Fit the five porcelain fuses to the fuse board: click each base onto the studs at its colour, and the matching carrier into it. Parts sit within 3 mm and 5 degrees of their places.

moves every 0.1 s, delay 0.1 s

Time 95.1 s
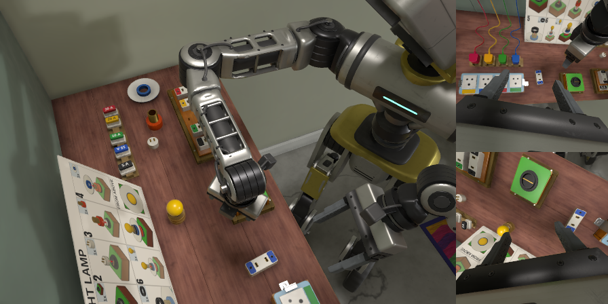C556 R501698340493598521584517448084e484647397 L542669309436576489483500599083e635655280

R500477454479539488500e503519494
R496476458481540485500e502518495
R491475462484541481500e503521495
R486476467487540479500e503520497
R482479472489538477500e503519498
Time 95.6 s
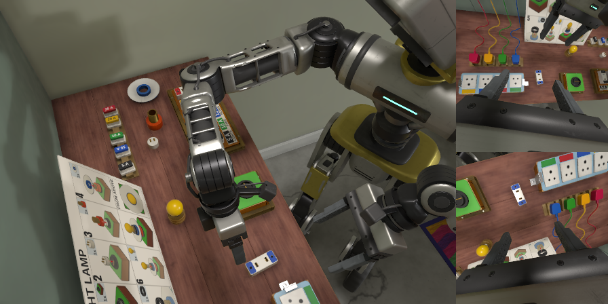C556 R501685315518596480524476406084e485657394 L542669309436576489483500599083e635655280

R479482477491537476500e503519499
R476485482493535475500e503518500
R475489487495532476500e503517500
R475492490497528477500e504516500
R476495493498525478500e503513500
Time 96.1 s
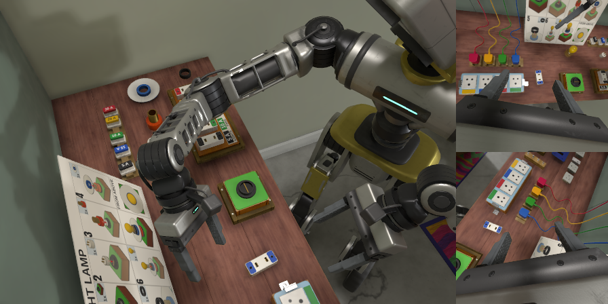C556 R489676304534579449448470420084e487667393 L542669309436576489483500599083e635655280

R477498496498521480500e503513501
R480500498498518483500e502511500
R484501499499514486500e502509501
R488501499500510489500e502506501
R492502499500507493500
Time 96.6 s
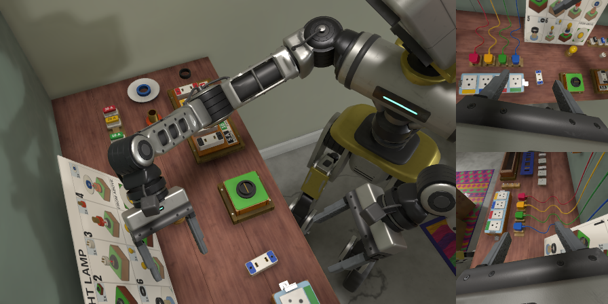C556 R477674301537564433415494447084e489673393 L542669309436576489483500599083e635655280

R496500500500504497500
R499500501500501499500
R500500500
hold
hold
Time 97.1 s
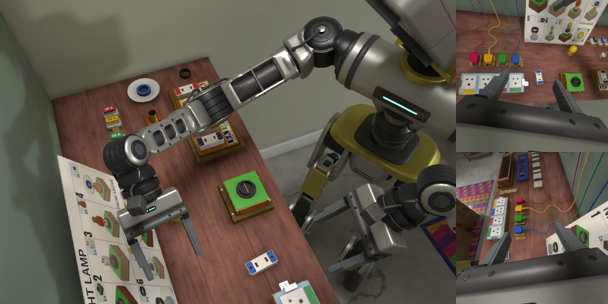C556 R475675301537561431412500453084e489674393 L542669309436576489483500599083e635655280

R503503502
R507508503
R513515506
R520521508500500500503
R526528512
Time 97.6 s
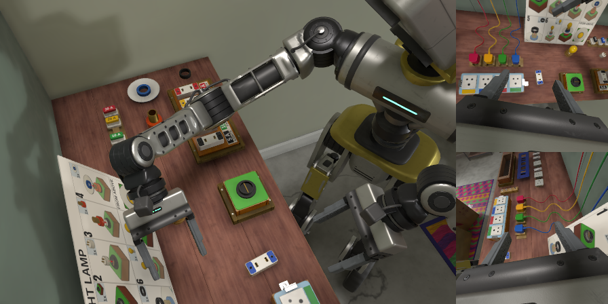C556 R478678302537562431412500453084e489678396 L542669309436576489483500599083e635655280

R530533514
R533536515
R534537515
R534537514
R533536514500500500503
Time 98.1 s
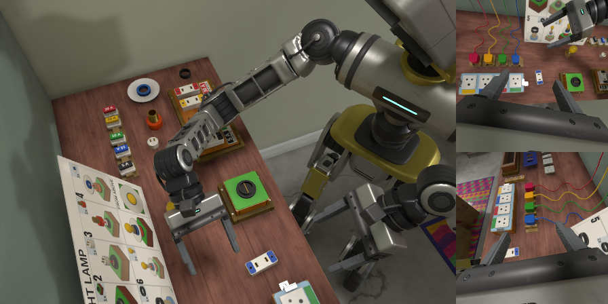C556 R494696310537562431412500453087e494695409 L542669309436576489483500599083e635655280

R533536515
R533536515
R531535514
R528532512
R522527509
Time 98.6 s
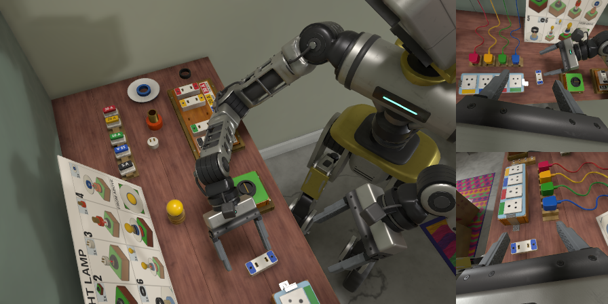C556 R512716318537562430412499453090e502707423 L542669309436576489483500599083e635655280

R515522507
R508516504
R503512501
hold
R499502500
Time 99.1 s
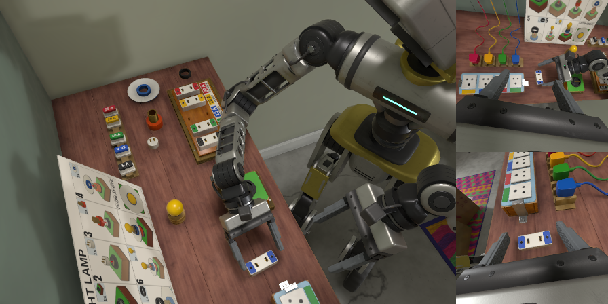C556 R519727321537562430412500453090e507711429 L542669309436576489483500599083e635655280

hold
hold
R501505499
R502511499
R503518499
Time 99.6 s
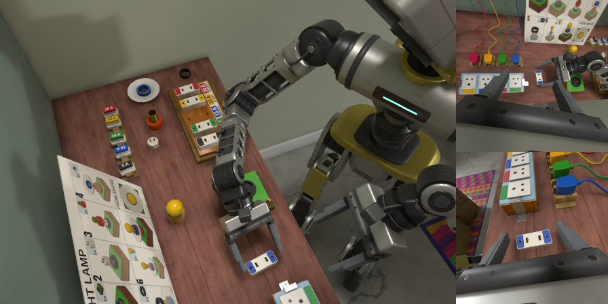C556 R519729321537562431412500453090e507711429 L542669309436576489483500599083e635655280

R503522499
R502519498
R501514499
hold
R500503500
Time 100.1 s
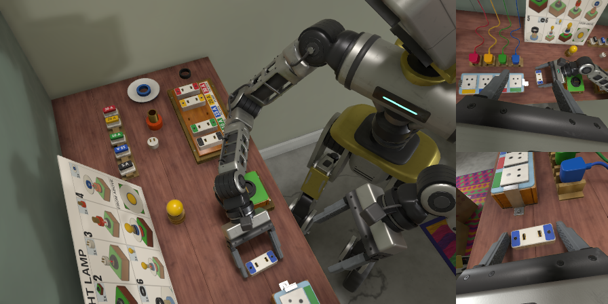C556 R520738320537562431412500453090e511714429 L542669309436576489483500599083e635655280

hold
hold
R500499500500500500460
R500499500500500500460
R500500500500500500460
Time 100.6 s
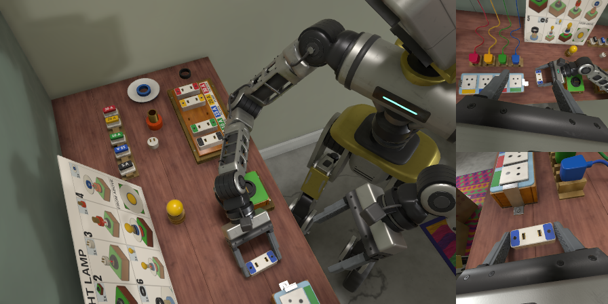C556 R520738320537562431412500453076e511714429 L542669309436576489483500599083e635655280

R500500500500500500490
R500499500500500500490
R500495500500500500490
R500488500
R500477500
R500467501
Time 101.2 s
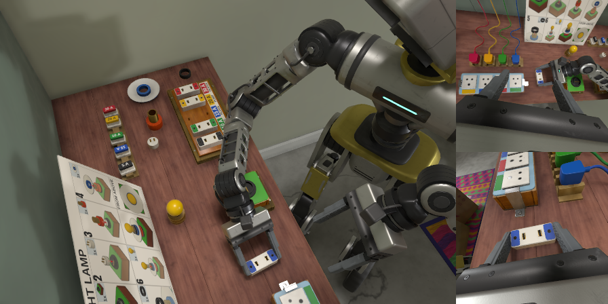C556 R520734320537562431412500453077e510713429 L542669309436576489483500599083e635655280

R498459503
R497456508
R493462519500501500500
R488472531
R485484541e492483542
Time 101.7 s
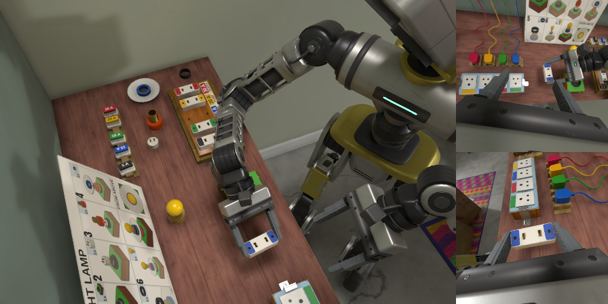C556 R518714326536562430411499454077e504708430 L542669309436576489483500599083e635655280

R483493547500501500500
R482498549
R482500550500501499500
R481500550500501499500
R481500550500501500500e522484545
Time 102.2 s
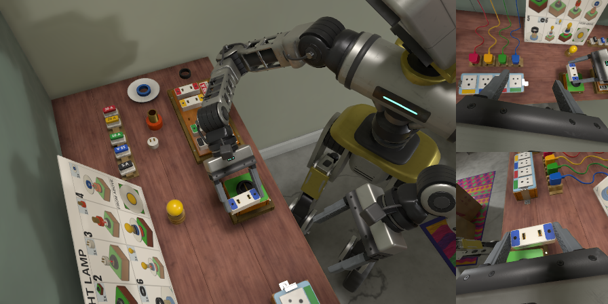C556 R508711352535562429410500456077e503697456 L542669309436576489483500599083e635655280

R481501550500501500500e529493537
R481501551500502500500e533500530
R480501551
R480501551500501500500
R480501551500502500500
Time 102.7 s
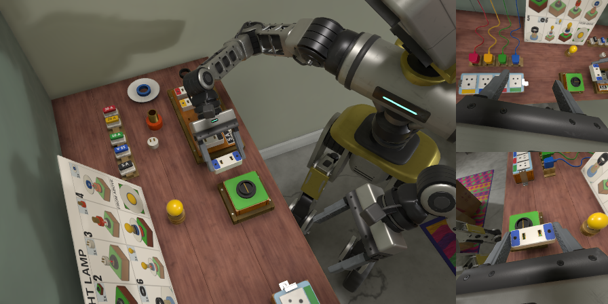C556 R498710379533562428409500458077e518693475 L542669309436576489483500599083e635655280

R481502551
R481502551
R481502552500501500500
R481502552500502500500
R481502551501502499500
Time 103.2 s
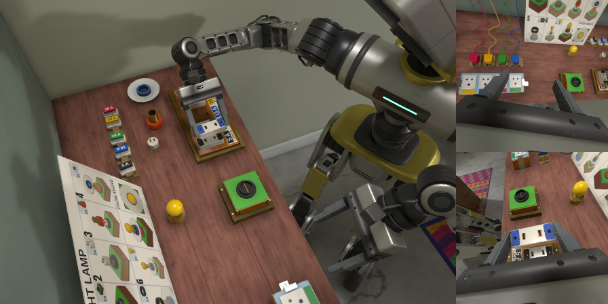C556 R487710407531561428408499460077e530694482 L542669309436576489483500599083e635655280

R481504550501502499500
R482507547
R486514539500501500500
R490521529500501500500
R494528517
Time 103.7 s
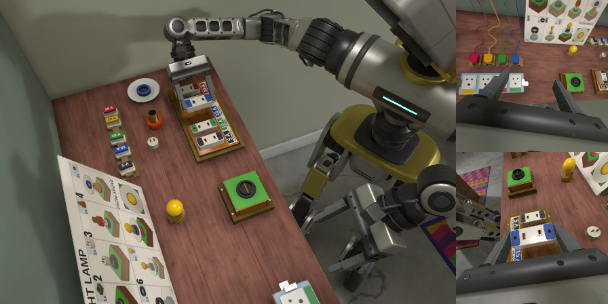C556 R478714430530562427408499462077e532691484 L542669309436576489483500599083e635655280

R498530506
R500524501
R500516500
R500508500
hold
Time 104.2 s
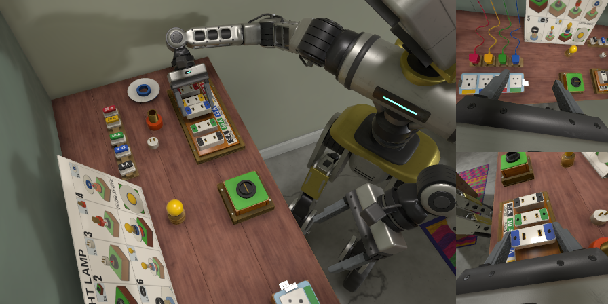C556 R477726433530562427407500462077e532693483 L542669309436576489483500599083e635655280

hold
R500504500
R500508500
R500510500
R500510500
R499511500501500501500
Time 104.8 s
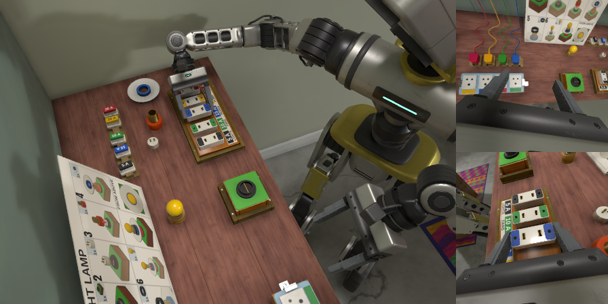C556 R477729432530562427407500462077e532694482 L542669309436576489483500599083e635655280

R500512500
R500511500502500501500
R500515500
R500515500
hold
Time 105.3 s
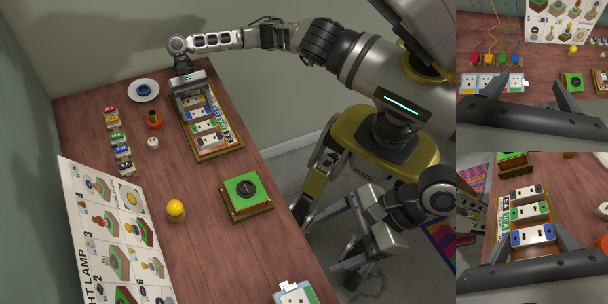C556 R477732433530562427408500462077e532695481 L542669309435575489483500599083e635655281

hold
hold
R500509500501500501500
R500504500
R500500500500500501500
R500497500
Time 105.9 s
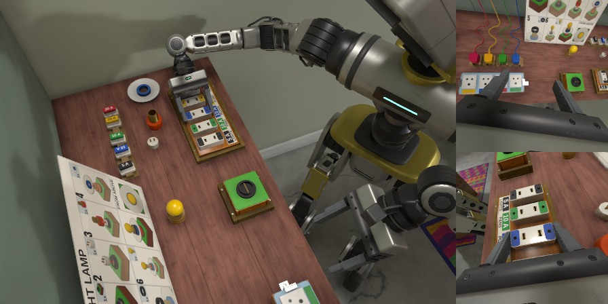C556 R477732433530562427408500462077e532695482 L542669309436576489483500599083e635655280

hold
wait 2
R500497500
hold
R500499500500500500500
R500500500500500500510
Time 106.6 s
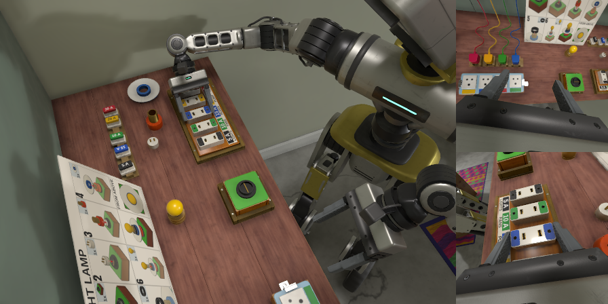C556 R477732433529562427408499462077e532695482 L542669309436576489483500599083e635655280

R500500500500500500507
hold
hold
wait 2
R500496500
R500490500
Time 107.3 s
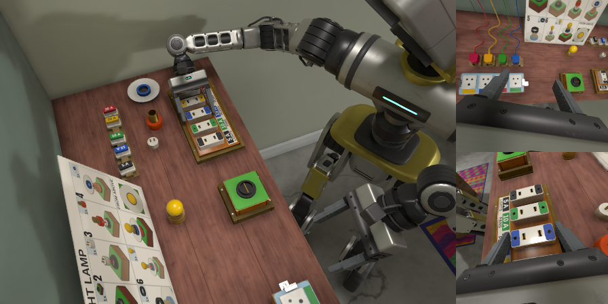C556 R477732433530562427408499462084e532695482 L542669309436576489483500599083e635655280

R500483499
R501477495500501500500
R502475484500503500500
R503475473500506500500
R504477462500508500500
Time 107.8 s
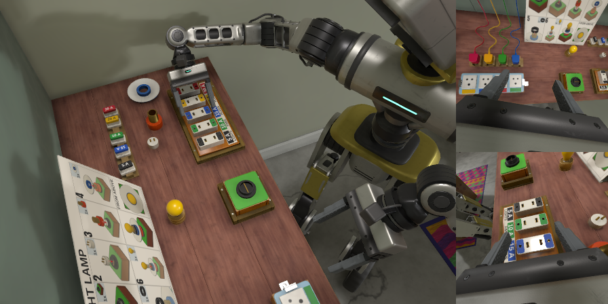C556 R477722429528562427407499464084e533694483 L542669309436576489483500599083e635655280

R505478455500510500500e503502499
R505480453500511500500
R505482453499511500500
R505482452499510500500
R505482454500510500500
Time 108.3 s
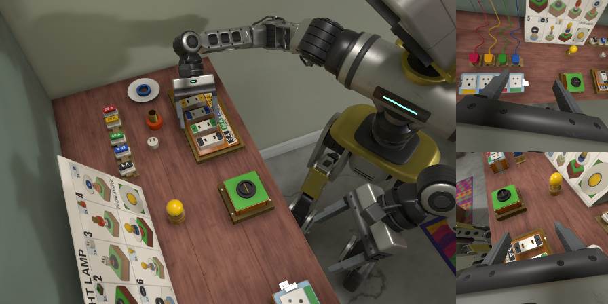C556 R480710406514562423402499482084e534695482 L542669309436576489483500599083e635655280

R504485460500509500500
R503488468499508500500
R502491478499505500500
R501495487500503500500
R500498494
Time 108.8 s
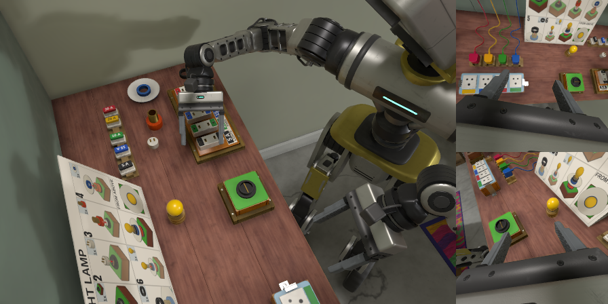C556 R483703387503562422400499496084e527694480 L542669309436576489483500599083e635655280

R500499498
hold
hold
B500500499
B500500493
B500500480
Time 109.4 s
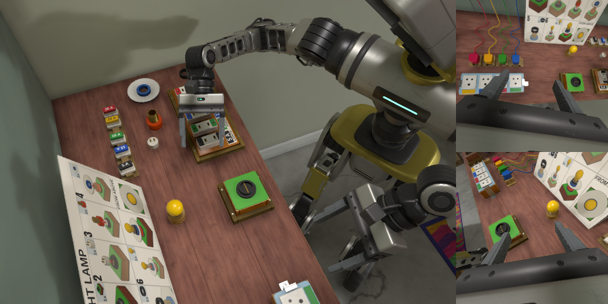C556 R483702385502562422400499498084e526694479 L542669309436576489483500599083e635655280

R500501501 B499500466
L499500501 B498500453
R500500502 B498500442
B498500434
B498500429
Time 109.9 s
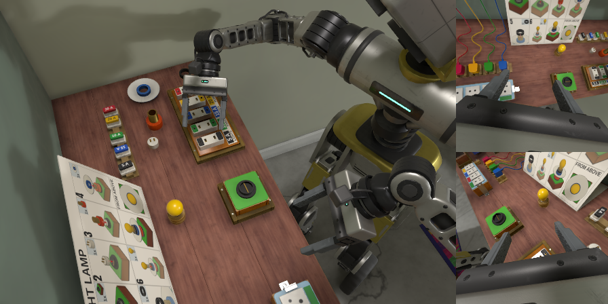C556 R483702406489562422401499514084e543694494 L528669321435576500500500600083e612655277

L500500501 B498500427
B498500427
R500500500 B498500431
B498500437
B498500447
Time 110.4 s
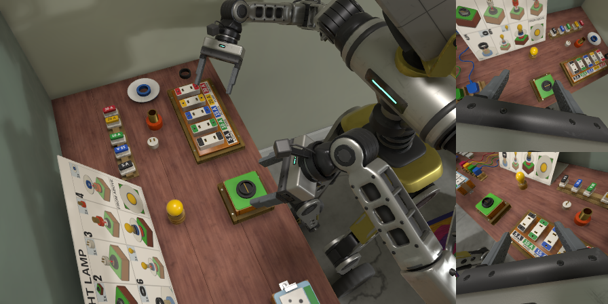C556 R489702437470562427407499538084e566694505 L512669343437576516524500597083e586655280

L500500499 B498500458
R500500499 B499500471
B500501485
R499500498 L500500499
hold
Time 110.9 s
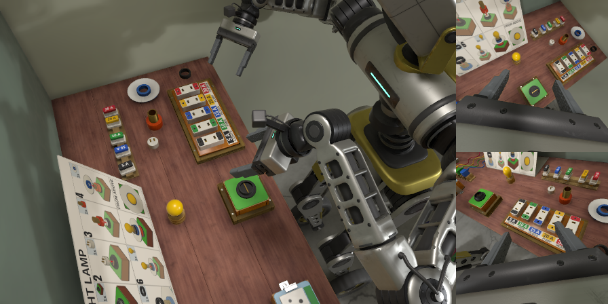C556 R496702453460562432414499550084e582694510 L506669357439576524537500593083e569655284

hold
hold
hold
R499500499
R496501497500501500500
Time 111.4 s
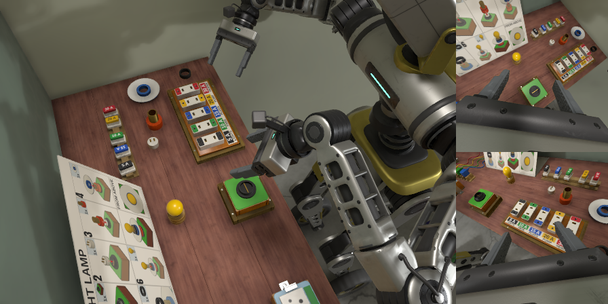C556 R495702452460562432414499550084e581694510 L506669356439576524537500593083e570655283

R492502493500502500494
R485503485500504500500
R477504478499506500494
R469506471499507501500
R464507468499509501493
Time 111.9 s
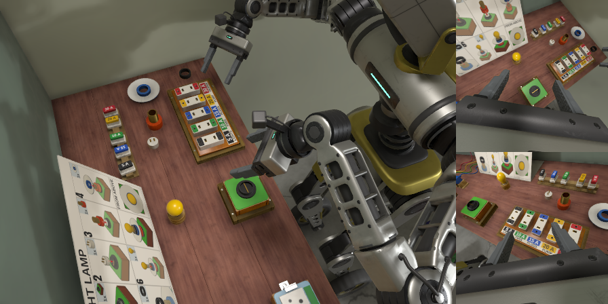C556 R487704444456562435417500556072e575693511 L506669357439576524537500593083e570655283

R464507468499509501500
R467507471499508501500e463515481
R466507472499509501494e468549452
R463507467499509501500e469561430
R461507462499509500493e469549424
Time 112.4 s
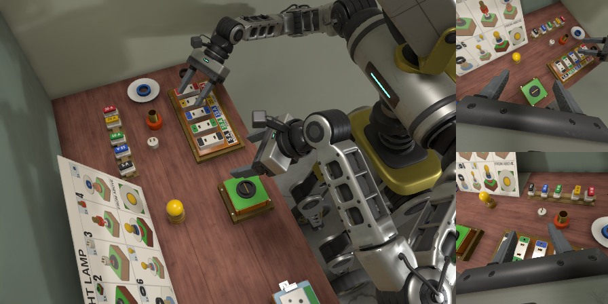C556 R468708428445560442427500569059e554700502 L506669357439576524537500593083e570655283

R461507462499510500500e471532428
R462507463500510501494e476520433
R462508464500510501500e479511437
R461508464499510501493e481504440
R461508465499510501500e483499442
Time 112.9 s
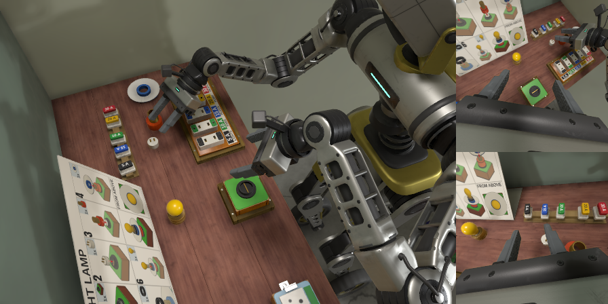C556 R447712407435559452440500580039e540716464 L506669357439576524537500593083e570655283

R463508467500509501495e487495441
R466508470500509501500e491491440
R473509475499507501500e496489448
R481510481500505501500e498490462
R488511490500504500500e500493476
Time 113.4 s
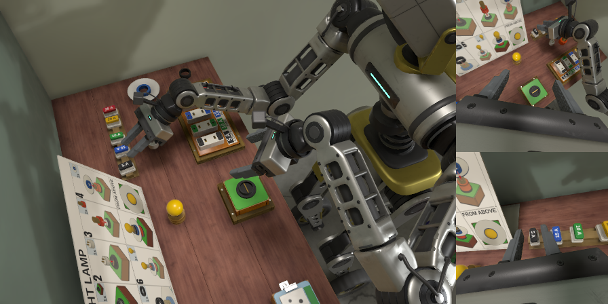C556 R430716390428557461452500588034e534712434 L506669356439576524537500593083e570655283

R495511497e503498487
R499509500500501500497e504501494
R500505501500500500497e502501498
hold
hold
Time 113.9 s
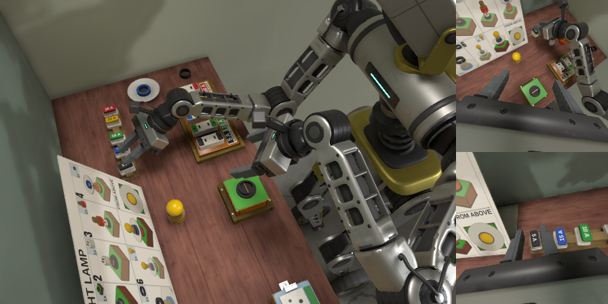C556 R428720389427557463455500589031e534711427 L506669357439576524537500593083e570655283

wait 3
R499498505500501500500
R497497511500502500500e500499496
R493495520500503500500e500496492
R491493526500505500500e498495491
R491495526500505500500e497496496
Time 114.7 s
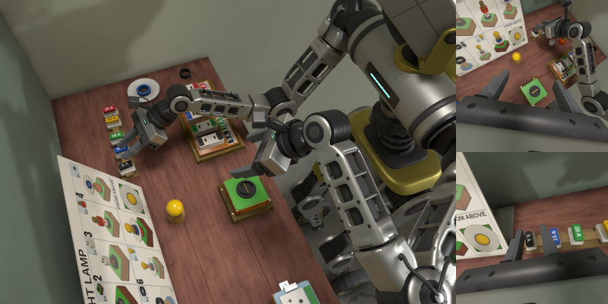C556 R426719393426558465457500590031e534710425 L506669357439576524537500593083e570655283

R494500520500504500500
R496505512
R499508505
R500506501
hold
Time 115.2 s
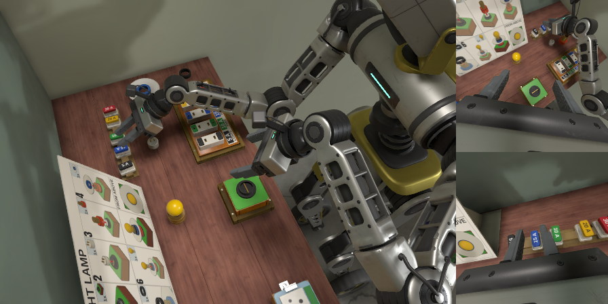C556 R423719402424557469462500593031e534709425 L506669357439576524537500593083e570655283

hold
hold
R498505498
R495511497
R494517498
R494521498
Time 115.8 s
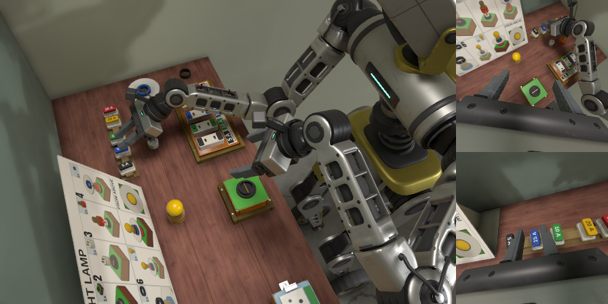C556 R422722402424557469462500593031e534709425 L506669357439576524537500593083e570655283

R496520499
R498514499
R500507500
hold
hold
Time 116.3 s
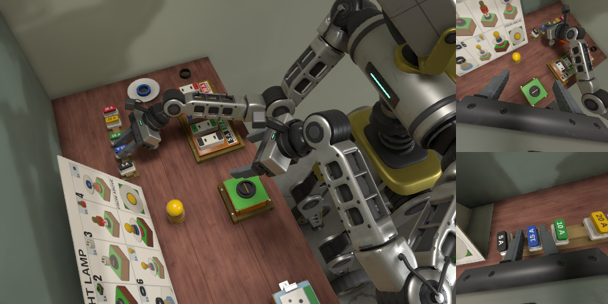C556 R421730401424557469462500593031e533709426 L506669357439576524537500593083e570655283

R500500500500500500470
hold
hold
hold
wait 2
Re500502505
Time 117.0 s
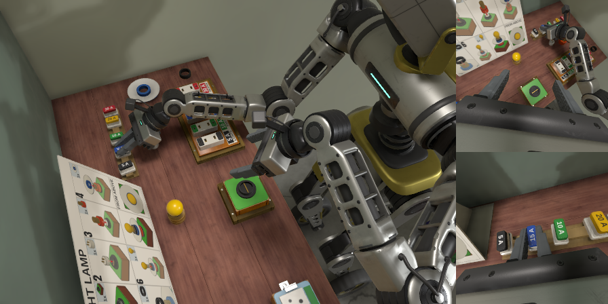C556 R421730401424557469462500593016e533709426 L506669357439576524537500593083e570655283

Re499503511
Re498503514
R500499500e498502512
R500495500e498500506
R500489500e498499501
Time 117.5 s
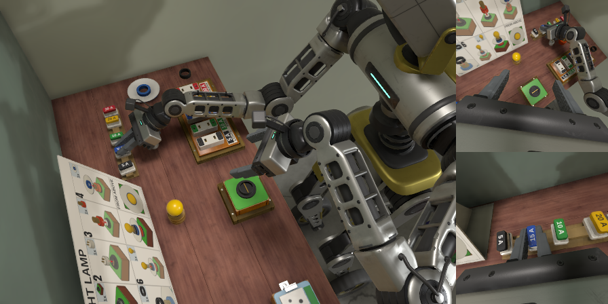C556 R421730401424557469462500593016e532711431 L506669357439576524537500593083e570655283

R501481500e498498499
R504477502
R512478507
R522483513
R533488520
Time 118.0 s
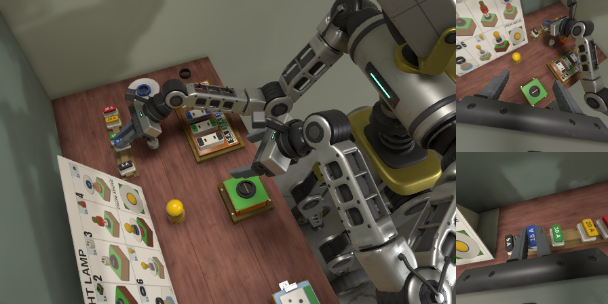C556 R423721403424557469462500593016e533711431 L506669356439576524537500593083e570655283

R539492524e529520513
R542496526e531520516
R543498526e533518515
R543499526e534516514
R543498526e534513510
